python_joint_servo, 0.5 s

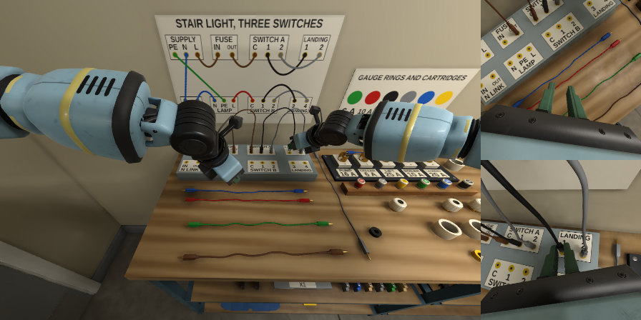R joints 128 38 -117 85 75 -35 41, 702 -202 84, 63 24 -74, 35 -94 -1, 12. L joints 139 25 -110 111 86 -57 38, 502 24 132, 34 -25 -91, -76 -64 -11, 23. Torso joints 412. Base. Head 0 42. Camera 194 0 465, 74 0 -67, 0 -100 0
right.servo_j([2.232, 0.656, -2.034, 1.486, 1.308, -0.611, 0.707])
right.gripper.move(0.012)
left.servo_j([2.425, 0.432, -1.913, 1.944, 1.497, -0.999, 0.669])
left.gripper.move(0.023)
torso.move(0.412)
base.move(0.000, 0.000, 0.000)
head.move(0.001, 0.732)

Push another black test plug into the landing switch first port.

right.servo_j([2.211, 0.653, -2.035, 1.480, 1.284, -0.597, 0.720])
right.gripper.move(0.000)
left.servo_j([2.424, 0.431, -1.913, 1.943, 1.497, -0.999, 0.668])
head.move(0.000, 0.732)
